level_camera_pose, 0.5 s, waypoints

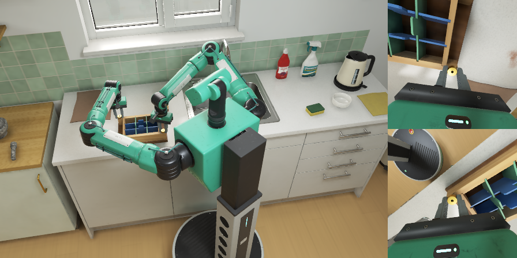R -195 1326 1361, 0 100 -1, -96 0 29, 23. L -458 1324 1482, 0 100 0, -99 0 -16, 24. Base. Camera 1408, -1 70 72, 100 2 0
R451832590500600499404500529023 L385831620500600500401500484024 B500500500

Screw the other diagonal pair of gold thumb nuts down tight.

R451832590500600499404501529040 L385831621501600500401501487040
